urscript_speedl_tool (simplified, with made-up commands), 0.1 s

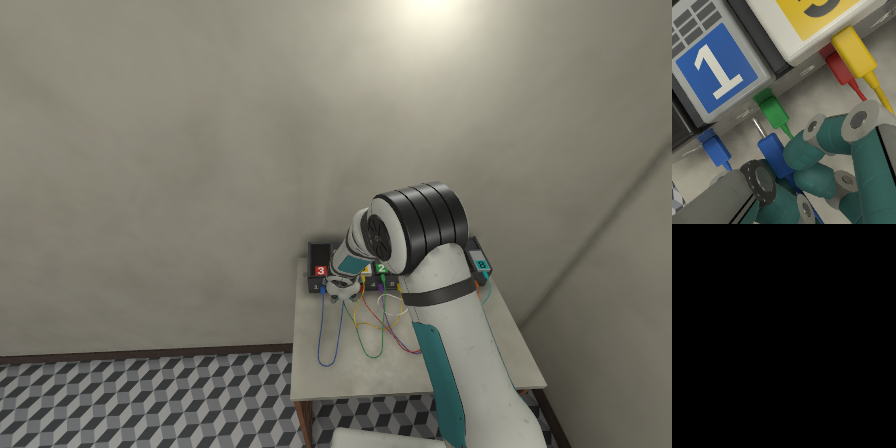R 25 835 581, 3 92 40, 6 40 -92, 21, tips 0 28 99, 13 -4 132, 9 10 132, -9 10 132, -12 -4 132. Base. Camera 922, 0 69 73, 100 0 0

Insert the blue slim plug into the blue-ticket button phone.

speedl(in_tool([0.004, -0.003, 0.003, -0.05, 0.03, -0.08]), a=5)
rq_move(245)
set_thumb([0.000, 0.000, 0.000])
set_index([0.000, 0.000, 0.000])
set_middle([0.000, 0.000, 0.000])
set_ring([0.000, 0.000, 0.000])
set_little([0.000, 0.000, 0.000])
set_base([0.000, 0.000, 0.00])
